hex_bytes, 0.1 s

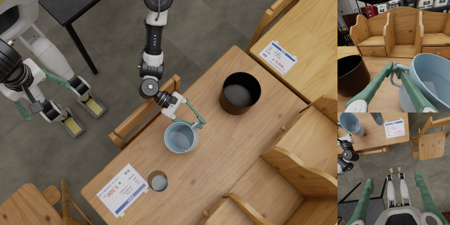R -357 779 276, 0 100 0, -71 0 -70, 124. L 122 1114 290, 83 28 -49, -56 26 -79, 4. Camera 1278, -1 96 29, 100 1 0

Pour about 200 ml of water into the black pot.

8007FF8008008008000008417C68087F1806805FF4
